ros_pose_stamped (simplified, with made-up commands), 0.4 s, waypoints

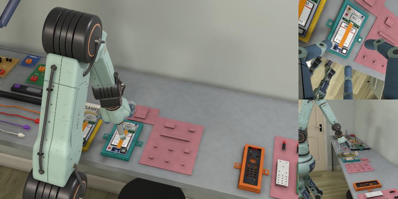R 394 115 980, 39 10 -91, 29 -96 2, 71, tips 0 -43 145, 38 22 145, -38 21 145. Base. Camera -501 -532 1989, 66 40 -63, 54 -84 4
pose: {position: {x: 0.3944, y: 0.1146, z: 0.9799}, orientation: {x: -0.967, y: -0.146, z: -0.205, w: 0.022}}
gripper: {position: 0.0705}
thumb: {thumb_x: 0.0000, thumb_y: -0.0430, thumb_z: 0.1451}
index: {index_x: 0.0377, index_y: 0.0217, index_z: 0.1451}
middle: {middle_x: -0.0376, middle_y: 0.0215, middle_z: 0.1453}
base: {forward: 0.0000, left: 0.0000, turn_left: 0.000}

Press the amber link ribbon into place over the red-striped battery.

pose: {position: {x: 0.3882, y: 0.1155, z: 0.9842}, orientation: {x: -0.962, y: -0.144, z: -0.229, w: 0.031}}
gripper: {position: 0.0701}
thumb: {thumb_x: 0.0000, thumb_y: -0.0428, thumb_z: 0.1450}
index: {index_x: 0.0379, index_y: 0.0221, index_z: 0.1455}
middle: {middle_x: -0.0376, middle_y: 0.0215, middle_z: 0.1454}
